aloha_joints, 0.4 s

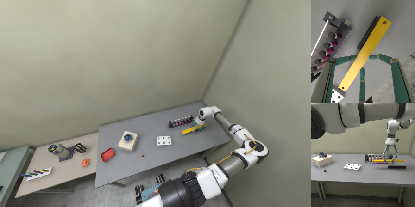R joints 17 98 -30 88 -82 74 -7, 397 -593 92, 2 0 -100, -100 -2 -2, 44, tips 0 -29 202, 25 13 199, -26 12 199. Torso joints 387. Base. Camera 65 -41 1061, 62 -23 -75, -36 -93 -1
[0.291, 1.715, -0.532, 1.545, -1.424, 1.296, -0.118, 0.25, 0.000, -0.029, 0.202, 0.025, 0.013, 0.199, -0.026, 0.012, 0.199, 0.387, 0.000, 0.000, 0.000]

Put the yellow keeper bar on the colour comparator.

[0.703, 1.224, -0.350, 1.417, -1.911, 1.822, 0.022, 0.17, 0.000, -0.015, 0.199, 0.020, 0.002, 0.197, -0.023, 0.002, 0.198, 0.387, 0.000, 0.000, 0.000]
